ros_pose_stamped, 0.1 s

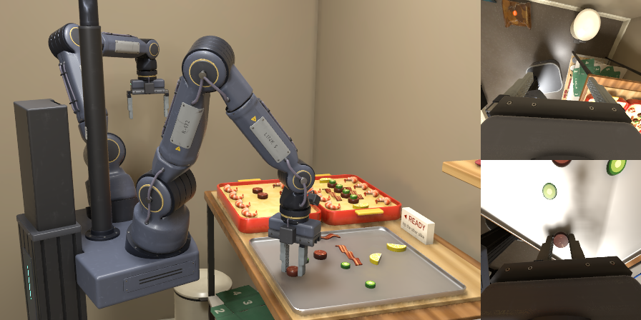R 268 -423 37, 0 0 -100, 43 -90 0, 31. L 310 431 265, 0 0 -100, 96 -27 0, 110. Base. Camera -488 -1331 601, 54 80 -25, 83 -56 0
right_pose: {position: {x: 0.2682, y: -0.4235, z: 0.0366}, orientation: {x: -0.976, y: -0.219, z: 0.000, w: 0.001}}
right_gripper: {position: 0.0306}
left_pose: {position: {x: 0.3104, y: 0.4314, z: 0.2653}, orientation: {x: -0.796, y: -0.606, z: -0.002, w: 0.001}}
left_gripper: {position: 0.1100}
base: {forward: 0.0000, left: 0.0000, turn_left: 0.000}

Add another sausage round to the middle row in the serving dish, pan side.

right_pose: {position: {x: 0.2762, y: -0.4091, z: 0.0642}, orientation: {x: -0.976, y: -0.219, z: -0.001, w: 0.000}}
right_gripper: {position: 0.0284}
left_pose: {position: {x: 0.3103, y: 0.4317, z: 0.2652}, orientation: {x: -0.796, y: -0.606, z: -0.002, w: 0.001}}
base: {forward: -0.0001, left: 0.0002, turn_left: 0.000}
